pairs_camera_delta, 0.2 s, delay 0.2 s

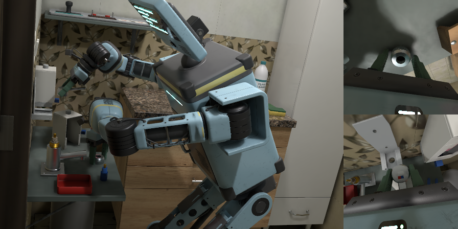R -432 -91 1621, -70 71 6, -26 -33 91, 41. L -280 168 1575, -14 94 29, 48 -20 86, 60. Base. Camera 1441, 14 -94 -30

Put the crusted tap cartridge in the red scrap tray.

R: position x=+0 y=+0 z=+0 grip=-10 | L: position x=+0 y=-19 z=-9 rotation rx=+0.6 ry=-0.5 rz=+0.3
